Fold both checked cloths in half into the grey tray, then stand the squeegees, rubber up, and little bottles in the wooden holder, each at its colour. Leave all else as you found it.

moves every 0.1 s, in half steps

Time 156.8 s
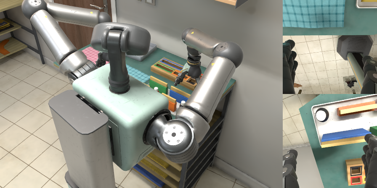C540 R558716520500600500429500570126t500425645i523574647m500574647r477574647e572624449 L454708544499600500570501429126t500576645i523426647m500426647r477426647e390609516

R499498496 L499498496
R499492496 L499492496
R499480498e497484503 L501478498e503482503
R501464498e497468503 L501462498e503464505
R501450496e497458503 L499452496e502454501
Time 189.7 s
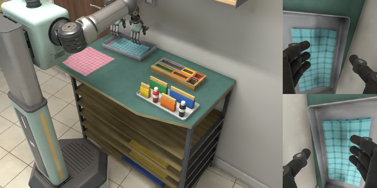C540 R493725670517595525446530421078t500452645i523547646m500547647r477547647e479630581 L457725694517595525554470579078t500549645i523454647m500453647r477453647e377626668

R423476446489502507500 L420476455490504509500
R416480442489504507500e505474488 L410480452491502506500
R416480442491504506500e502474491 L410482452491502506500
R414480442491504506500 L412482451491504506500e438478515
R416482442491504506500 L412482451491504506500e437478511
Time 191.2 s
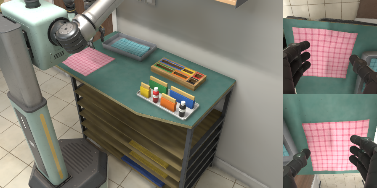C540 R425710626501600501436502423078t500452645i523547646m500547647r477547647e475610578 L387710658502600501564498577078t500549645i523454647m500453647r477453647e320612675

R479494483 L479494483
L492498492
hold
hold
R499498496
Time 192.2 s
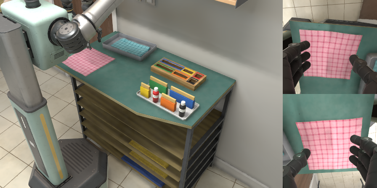C540 R422709624500600500435500424078t500452645i523547646m500547647r477547647e474610578 L385709656500600500565500576078t500549645i523454647m500453647r477453647e318612675

hold
hold
R498514494t500498500i500502500m500502500r500502500 L500516494
R498534492 L504536491
R497556488498502501500 L505558486498502501500
R496572486 L506572484
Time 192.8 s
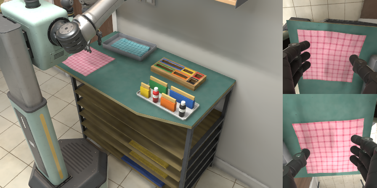C540 R422717623500600499435499424081t500450645i523548646m500548647r477548647e474615580 L385717654500600499565501576078t500549645i523454647m500453647r477453647e322616677

R494578487 L504580484498502501500e537536515
R495576489501502502500 L504578484e539540512
R497570488 L503572487500502500500e525558514
R498562492 L502562491e514560513
R499550496500500500500 L501550496
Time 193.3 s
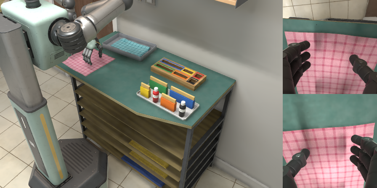C540 R421737620499600499434498425081t500450645i523549646m500549647r477548647e474628585 L386738651499600498566502575078t500549645i523454647m500453647r477453647e329629680

R499542496 L499542498
R501530496 L499530498
R501520498 L501520496
R499516498 L501516496
R499516496 L501514498e502516501
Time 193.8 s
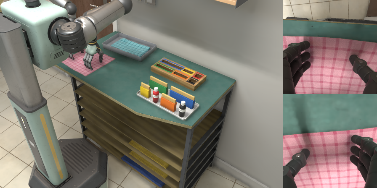C540 R421745620499600498434498425081t500450645i523549646m500549647r477548647e473634586 L386747651499600498566502575078t500549645i523454647m500453647r477453647e332635681

Le498516501
L499502498
R501498498
Li500499500
hold
hold
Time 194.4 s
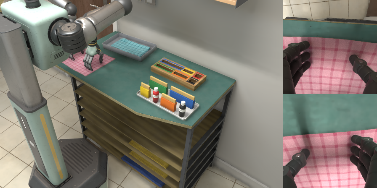C540 R421747620499600499434498425081t500450645i523549646m500549647r477549647e473635586 L386747651499600499566502575078t500548645i523453647m500453647r477453647e331637681

R499500498
hold
R499502498 L499500496
hold
L499500498
Rt500499499
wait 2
Rt500504500i500496500m500496500r500497500 Lt500497500i500503500m500503500r500503500
Rt500505500i500494500m500495500r500495500 Lt500495500i500505500m500505500r500505500
Rm500495500
Ri500494500m500495500r500495500 Li500505500m500505500r500505500
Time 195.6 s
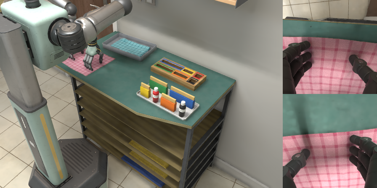C540 R420747620499600498434498425077t500451644i523545646m500546647r477547646e473635586 L386747651499600499566502575073t500547645i523455647m500456647r477457647e331637681

Ri500495500m500495500r500495500 Li500505500m500505500r500505500
Rt500504500i500495500m500495500r500495500 Li500505500m500505500r500505500
Ri500495500m500495500r500495500 Lt500495500i500505500m500505500r500505500
Rt500505500i500495500m500495500r500495500 Li500505500m500505500r500505500
Rt500506500i500495500m500495500r500495500 Lt500495500i500505500m500505500r500505500
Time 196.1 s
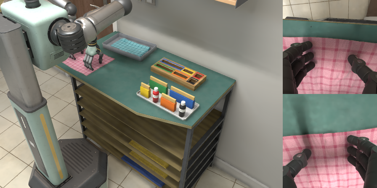C540 R420747620499600498434498425071t500454644i523541646m500542647r477543646e473635586 L386747651499600499566502575067t500545645i523458647m500460647r477462647e331637681

Ri500495500m500495500r500495500 Lt500495500i500505500m500505500r500505500
Rt500506500i500495500m500495500r500495500 Lt500495500i500505500m500505500r500505500
Ri500495500m500495500r500495500 Lt500495500i500505500m500505500r500505500
Rt500505500i500495500m500495500r500495500 Lt500495500i500505500m500505500r500505500
Rt500505500i500495500m500495500r500495500 Lt500495500i500505500m500505500r500505500
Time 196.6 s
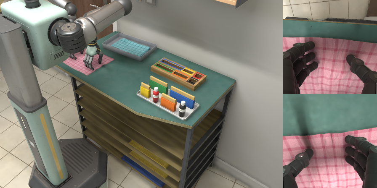C540 R420747620499600498434498425062t500458644i523537646m500538647r477539647e473635586 L386747651499600498566502575061t500542645i523463647m500463647r477469647e331637681

Rt500505500i500495500m500495500r500495500 Lt500495500i500505500m500506500r500505500
Rt500505500i500495500m500495500r500495500 Lt500495500i500505500r500505500
Rt500505500i500495500m500495500r500495500 L499500498t500495500i500505500m500506500r500505500
Rt500505500i500495500m500495500r500495500 Lt500495500i500505500m500506500r500505500
Ri500495500m500495500r500495500 Lt500495500i500505500m500506499r500505500
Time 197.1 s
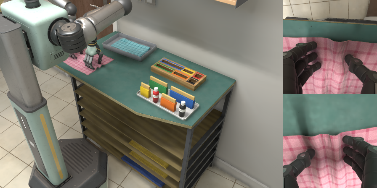C540 R420747620499600498434498425054t500462645i523532647m500533647r477534647e473635586 L386747651499600498566502575053t500539645i523467647m500468647r477477647e331637681

Rt500505500i500495500m500495500r500495500 Lt500495500i500506500m500507499r500505500
Rt500505500i500495500m500494500r500495500 Lt500495500i500506500r500505500
Ri500495500r500495500 Lt500494500m500505500r500505500
Rt500505500i500495500m500494500r500495500 Li500506500m500505500r500505500
Rt500505500i500495500m500494500r500494500 Lt500494499i500506499m500505500r500506500
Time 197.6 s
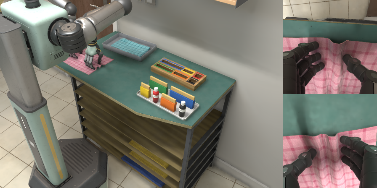C540 R420747620499600499434498425047t500464645i523527647m500529647r477530647e473635586 L386747651499600499566502575041t500535646i523471647m500476647r477484647e331637681

Rt500505500i500494500m500494500 Lt500494499i500507499m500505500r500506500
R503502497t500505500i500494500m500493500r500494500 Lt500494499m500505500r500506500
Rt500505500i500494500m500493499r500494500 Lt500495500i500506500m500505500r500506500
Rt500505500i500494500m500493499r500494500 Lt500495500i500506500m500505500r500506500
Rt500505500i500494499m500493499r500494499 Lt500495500i500506500m500505500r500507499
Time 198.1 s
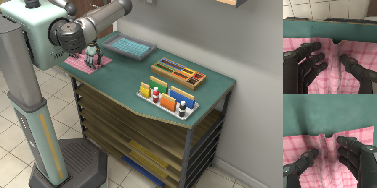C540 R420746620498600499434498425036t500469645i523521647m500522647r477524647e473635586 L386747651499600498566502575028t500529645i523476647m500483647r477490648e331637681

R502502499t500505500i500493500m500494500r500493500 L502500499t500495500i500506499m500505500r500503499
Rt500506500m500495500r500493500 L502500501t500495500i500506500m500505500r500502499
Ri500494500m500495500r500494500 Lt500495500i500506500m500505500
R501502498t500506499i500493499m500494499r500493499 Lt500495500m500505500
Rt500506500i500493499m500494500r500492499 Lt500495500i500501499m500505500
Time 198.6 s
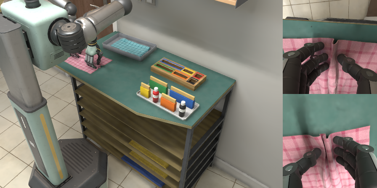C540 R420746620498600499434498425023t500474645i523514647m500515647r477518647e473635586 L386747651499600498566502575015t500523645i523481648m500490647r477493647e331637681

Rt500506500i500494499m500495500r500493499 Lt500495500i500501499m500505500
Ri500494500m500495500r500494499 Lt500495500m500505500
Rt500506500i500495500m500495500r500494500 Lt500495500m500505500
Rt500506500i500495500m500495500r500495500 Lt500495500m500506500
Rt500502500i500494500m500494500r500495500 Lt500494500
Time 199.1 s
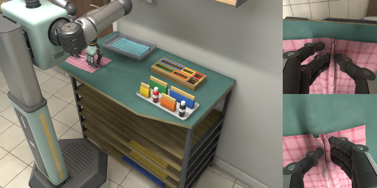C540 R421746621499600499434499425012t500478646i523506647m500508647r477509647e473635586 L386747652499600499566501575004t500518645i523481647m500497647r477492647e331637681

Rt500501499i500494500m500494500r500494500 Lt500494500
Rm500494500r500495500 Lt500495498i500502499m500502499r500502499
Rm500494499r500495500 Lt500489495i500506498m500506497r500506498
Rt500505499i500497499m500497499r500498499 Lt500483492i500509497m500509495r500510496
R501502498t500512496i500495497m500494497r500496497 Lt500482492i500509498m500511495
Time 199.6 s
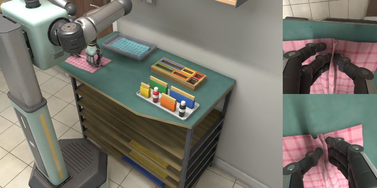C540 R420746620499600499434498425008t500477646i523501647m500503648r477504647e473635586 L386747651499600499566501575000t500515645i523486645m500498647r477497645e331637681

Rt500518493i500492496m500491495r500493496
Rt500519492i500492495m500490495r500493496 Lr500503499
Rt500515494i500494497 L499500496
Lt500483492
Rr500497499 Lr500502499
L499498496
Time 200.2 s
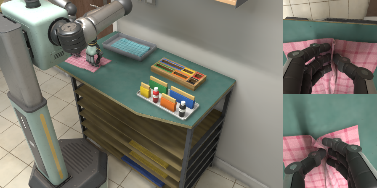C540 R421746621499600499434498425000t500484644i523495644m500502646r477498644e473635586 L386747651499600499566502575000t500514645i523492644m500497647r477502644e331637681

R499492496 L501492496
R498482499 L501482496
R498474499i500497499 L503472495
R498468499r500497499 L503464495
R498460499m500489495 L501456496i500501500
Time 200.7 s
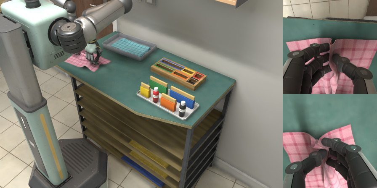C540 R420741621499600499434498425000t500486643i523494644m500504647r477497643e474632586 L386742651499600499566502575000t500513644i523492644m500496648r477502643e330634681

R499454498 L501450496
R499458498 L501454498
R499468498 L501466496r500502500
R499482498 L499482498
hold
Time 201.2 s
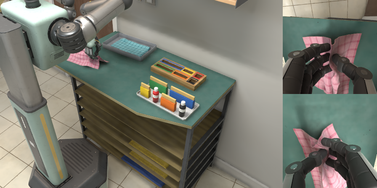C540 R420732621499600499434498425000t500486643i523494643m500504647r477496643e474626584 L386732651499600498566502575000t500513644i523493644m500496648r477503643e328629680

Lt500484493
hold
R501498498 L501496496
R499482498 L500482494502498499500r500502499
R500462500501498498500 L500462494i500501500e498474494
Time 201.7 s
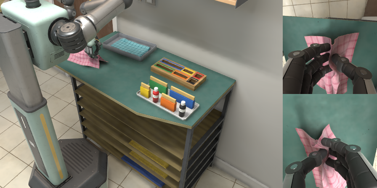C540 R420730621499600499434498425000t500486643i523494643m500504647r477496643e474625584 L387730650500600499566501575000t500512644i523493644m500495648r477503644e327628680

R505438503505496497500 L506440492504496499500
R516422504505494497500e504442478 L516422491507492496500
R544428509507492496500 L544428494507492496500e530438488
R572444514507492494500m500488495 L570444500505494497500e560438484
R593470514505494497500t500513495 L591468507505494497500e575464488
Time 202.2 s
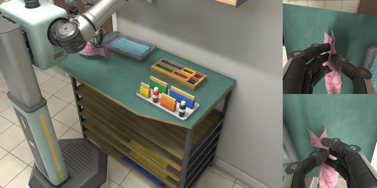C540 R431713624504600504439506421000t500486643i523493643m500504647r477496643e478612576 L398713650503600504561495579000t500512644i523493644m500495648r477504643e333614677

R604490516503496497500 L600488510505494497500t500484493e585486492
R606500517503496497500 L600500510505496497500
R602500516505494497500 L598502509505496497500
R600504517505496495500t500513494r500498499 L594504512505496495500
R594510520505496495500 L590508517505496495500t500484492r500502499
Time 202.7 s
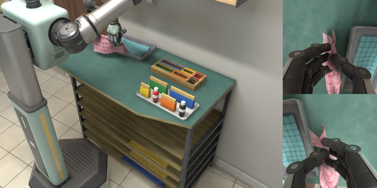C540 R460714630506599508442510419000t500487644i523494644m500505648r477496643e488612565 L425714654506599509557490581000t500511645i523493644m500494649r477504643e356613673

R580518526507496496500 L577516525505496495500
R565526534507498496500 L563526533507498494500e549518489
R548534541507500494500 L548534541507500494500i500501500r500501500e537520492
R537538544507500494500 L537538546507500494500e527532499
R533540545507500494500 L531538547507500494500e523540502
